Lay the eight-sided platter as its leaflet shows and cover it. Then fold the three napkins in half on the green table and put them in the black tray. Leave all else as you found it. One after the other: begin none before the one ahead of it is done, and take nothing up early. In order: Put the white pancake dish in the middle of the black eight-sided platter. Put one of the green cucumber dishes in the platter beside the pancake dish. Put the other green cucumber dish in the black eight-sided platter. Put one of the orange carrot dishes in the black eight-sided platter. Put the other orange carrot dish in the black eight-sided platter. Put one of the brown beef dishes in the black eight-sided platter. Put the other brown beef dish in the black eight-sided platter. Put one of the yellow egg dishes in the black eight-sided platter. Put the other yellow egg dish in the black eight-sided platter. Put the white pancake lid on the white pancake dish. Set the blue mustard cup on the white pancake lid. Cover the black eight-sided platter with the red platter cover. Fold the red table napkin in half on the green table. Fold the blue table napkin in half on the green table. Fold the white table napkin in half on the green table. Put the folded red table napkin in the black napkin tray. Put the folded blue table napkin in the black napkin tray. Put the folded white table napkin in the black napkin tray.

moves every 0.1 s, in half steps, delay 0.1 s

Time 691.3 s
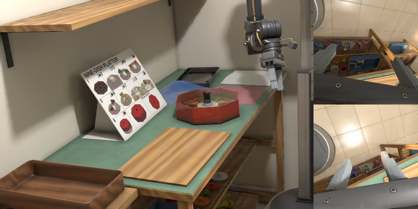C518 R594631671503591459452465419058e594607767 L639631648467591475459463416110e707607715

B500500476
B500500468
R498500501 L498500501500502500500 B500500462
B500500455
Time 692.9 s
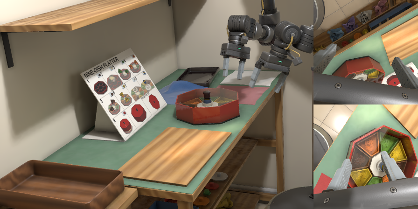C518 R559631725477591466413465466058e618607801 L581631679459591501416463459110e675607692

B500500412
B500500412
B500500414
B500500416
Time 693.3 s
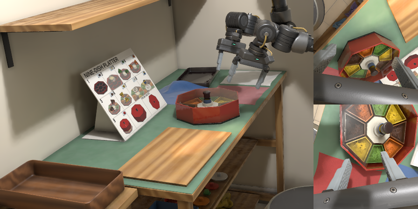C518 R557631750469591473407465489058e632607809 L566631700461591511409463482110e660607688

B500500419
B500500421
B500500423
B500500428
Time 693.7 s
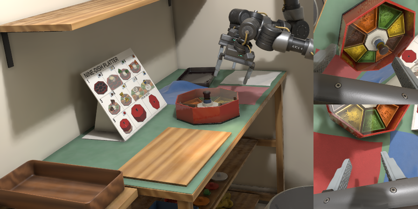C518 R560631773464591481407465511058e647607813 L557631723465591520407463504110e646607689

B500500433
B500500439
R499500498 B500500445
B500500451
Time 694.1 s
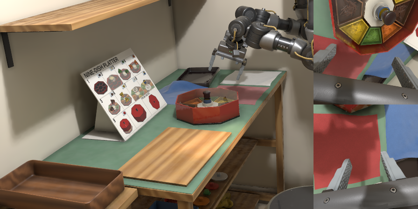C518 R567631792461591489411465529058e660607813 L554631743469591527410463522110e634607692

L499500498 B500500456
B500500463
B500500470
B500500477
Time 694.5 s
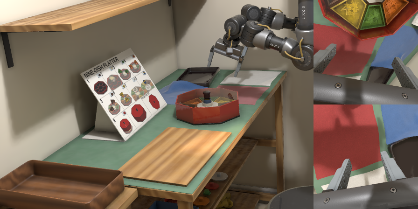C518 R573631803459591494416465541058e668607812 L554631756473591530413463533110e627607695

R499500498500498500500 L501500497 B500500485
B500500493
R499500498
hold
